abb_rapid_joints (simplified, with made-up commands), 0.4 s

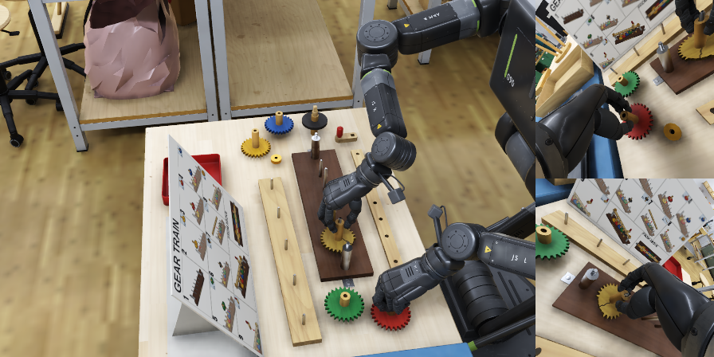R joints 81 -1 -101 84 42 -79 95, 479 112 73, 0 0 -100, 100 0 0, 16, tips 15 30 125, 24 60 126, 6 61 125, -10 41 66, -21 39 60. L joints 72 76 -99 122 33 -50 70, 410 322 56, 0 0 -100, -100 -1 0, 12, tips 15 -33 124, 24 -61 125, 6 -59 125, -10 -43 56, -22 -42 51. Torso joints 304. Base. Camera 734 971 1084, -8 -71 -70, -99 13 -2
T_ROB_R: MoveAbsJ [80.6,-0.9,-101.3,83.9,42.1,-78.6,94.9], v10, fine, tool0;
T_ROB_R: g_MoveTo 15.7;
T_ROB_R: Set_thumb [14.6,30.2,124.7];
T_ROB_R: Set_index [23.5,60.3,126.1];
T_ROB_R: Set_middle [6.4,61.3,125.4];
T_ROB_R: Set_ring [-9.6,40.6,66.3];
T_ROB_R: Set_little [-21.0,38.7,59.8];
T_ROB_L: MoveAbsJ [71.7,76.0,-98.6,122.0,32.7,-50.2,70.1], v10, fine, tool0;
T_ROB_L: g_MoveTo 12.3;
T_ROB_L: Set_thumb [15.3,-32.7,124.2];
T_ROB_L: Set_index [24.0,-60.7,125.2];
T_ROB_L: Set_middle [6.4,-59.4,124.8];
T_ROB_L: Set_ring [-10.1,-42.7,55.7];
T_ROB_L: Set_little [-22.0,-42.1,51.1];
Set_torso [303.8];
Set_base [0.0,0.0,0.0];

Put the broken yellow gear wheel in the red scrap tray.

T_ROB_R: MoveAbsJ [81.6,-0.7,-100.3,84.8,43.1,-79.7,94.4], v30, fine, tool0;
T_ROB_R: g_MoveTo 0.0;
T_ROB_R: Set_thumb [15.6,42.7,121.6];
T_ROB_R: Set_index [22.5,56.8,123.9];
T_ROB_R: Set_middle [6.4,58.6,123.3];
T_ROB_R: Set_ring [-9.6,40.6,63.3];
T_ROB_R: Set_little [-20.0,38.9,56.6];
T_ROB_L: MoveAbsJ [71.6,76.0,-98.6,122.0,32.6,-50.2,70.3], v10, fine, tool0;
T_ROB_L: g_MoveTo 0.0;
T_ROB_L: Set_thumb [16.3,-40.9,122.0];
T_ROB_L: Set_index [22.8,-55.3,123.4];
T_ROB_L: Set_middle [6.3,-56.7,123.8];
T_ROB_L: Set_ring [-10.2,-42.9,55.4];
T_ROB_L: Set_little [-21.4,-41.7,51.2];
